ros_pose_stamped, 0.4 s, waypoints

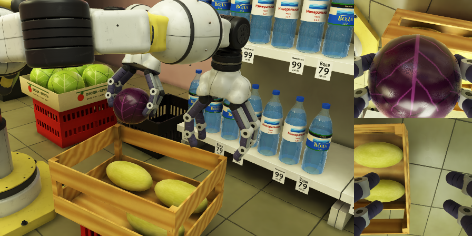R 800 -550 501, 0 0 -100, 70 -72 0, 120, tips 29 -73 234, 29 73 234, -29 72 235, -29 -73 235. L 585 -151 479, -29 -29 -91, 79 -61 -6, 128, tips 30 79 235, 29 -74 235, -29 -73 235, -29 78 235. Camera 419 -1418 991, 25 88 -40, 97 -26 3
right_pose: {position: {x: 0.7995, y: -0.5496, z: 0.5010}, orientation: {x: 0.927, y: 0.375, z: 0.001, w: 0.000}}
right_gripper: {position: 0.1196}
right_thumb: {thumb_x: 0.0295, thumb_y: -0.0727, thumb_z: 0.2345}
right_index: {index_x: 0.0295, index_y: 0.0725, index_z: 0.2344}
right_middle: {middle_x: -0.0295, middle_y: 0.0724, middle_z: 0.2347}
right_ring: {ring_x: -0.0295, ring_y: -0.0728, ring_z: 0.2347}
left_pose: {position: {x: 0.5854, y: -0.1514, z: 0.4788}, orientation: {x: 0.874, y: 0.438, z: -0.200, w: 0.065}}
left_gripper: {position: 0.1278}
left_thumb: {thumb_x: 0.0298, thumb_y: 0.0789, thumb_z: 0.2347}
left_index: {index_x: 0.0295, index_y: -0.0744, index_z: 0.2349}
left_middle: {middle_x: -0.0295, middle_y: -0.0727, middle_z: 0.2346}
left_ring: {ring_x: -0.0295, ring_y: 0.0775, ring_z: 0.2346}

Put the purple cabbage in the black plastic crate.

right_pose: {position: {x: 0.7995, y: -0.5495, z: 0.5012}, orientation: {x: 0.927, y: 0.375, z: 0.000, w: 0.000}}
right_gripper: {position: 0.1198}
right_thumb: {thumb_x: 0.0295, thumb_y: -0.0732, thumb_z: 0.2343}
right_index: {index_x: 0.0295, index_y: 0.0729, index_z: 0.2344}
right_middle: {middle_x: -0.0295, middle_y: 0.0724, middle_z: 0.2345}
right_ring: {ring_x: -0.0295, ring_y: -0.0731, ring_z: 0.2347}
left_pose: {position: {x: 0.6337, y: -0.0074, z: 0.4644}, orientation: {x: 0.846, y: 0.503, z: -0.166, w: 0.056}}
left_gripper: {position: 0.1131}
left_thumb: {thumb_x: 0.0297, thumb_y: 0.0649, thumb_z: 0.2347}
left_index: {index_x: 0.0295, index_y: -0.0515, index_z: 0.2336}
left_middle: {middle_x: -0.0295, middle_y: -0.0496, middle_z: 0.2327}
left_ring: {ring_x: -0.0295, ring_y: 0.0492, ring_z: 0.2326}
